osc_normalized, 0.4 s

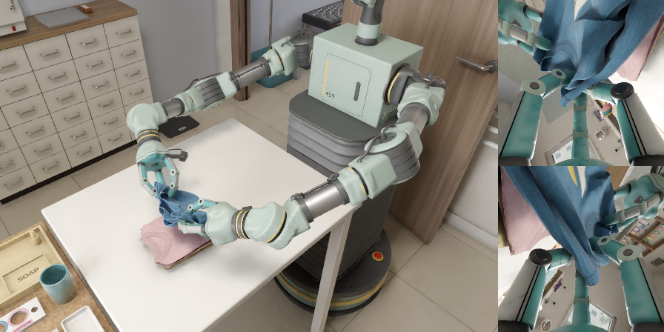R 725 -61 970, 33 86 -39, 23 33 92, 4, tips 0 -5 145, 16 7 147, -6 5 144. L 734 48 969, 36 -85 -39, -24 32 -92, 4, tips 0 5 144, 16 -5 146, -6 -5 144. Base. Camera 1021 590 1642, -51 -57 -65, -74 67 0

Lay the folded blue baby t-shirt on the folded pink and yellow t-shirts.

[0.041, -0.003, -0.041, 0.017, 0.076, -0.054, 1.00, 0.000, 0.000, 0.000, 0.000, 0.000, 0.000, 0.000, 0.000, 0.000, 0.041, -0.002, -0.048, -0.020, 0.077, 0.075, 0.99, 0.000, 0.000, 0.000, 0.000, 0.000, 0.000, 0.000, 0.000, 0.000, 0.000, 0.000, 0.000]
